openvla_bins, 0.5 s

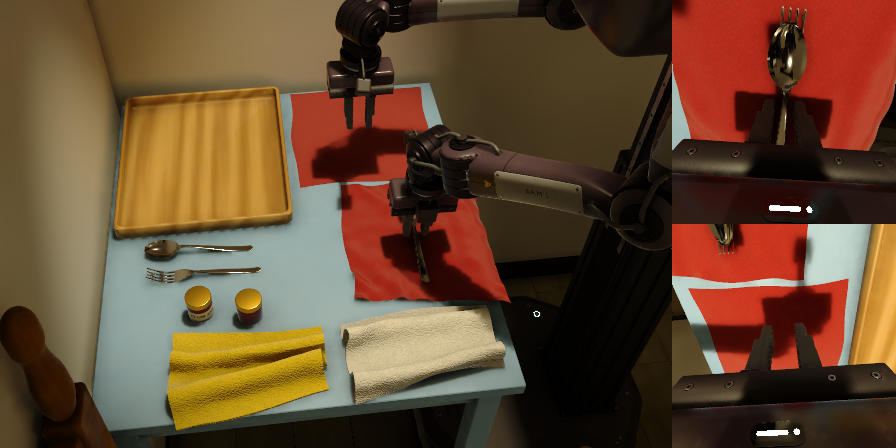R 42 -189 1370, 0 66 75, -99 9 -8, 24. L 141 8 1338, -4 58 81, 99 -8 11, 22. Base. Camera 1039, 0 -66 -75

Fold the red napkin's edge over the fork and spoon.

129 139 127 128 128 128 71 127 115 107 128 128 128 50 128 128 128
